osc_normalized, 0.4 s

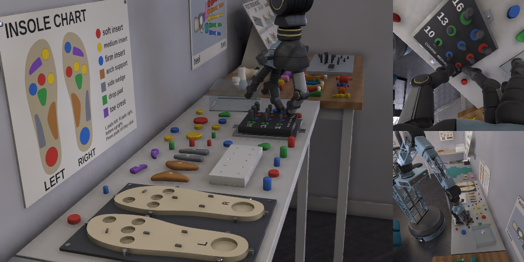R 773 -274 852, 5 -2 -100, 95 -31 5, 15, tips 0 -20 176, 30 117 163, 0 18 178, -30 119 162. Base. Camera 154 814 1210, 61 -72 -32, -77 -64 -3

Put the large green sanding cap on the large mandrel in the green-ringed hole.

[0.002, 0.000, 0.092, 0.000, 0.000, 0.000, 0.79, 0.000, 0.000, 0.000, 0.000, 0.017, -0.013, 0.000, 0.000, 0.000, 0.000, 0.014, -0.014, 0.000, 0.000, 0.000]
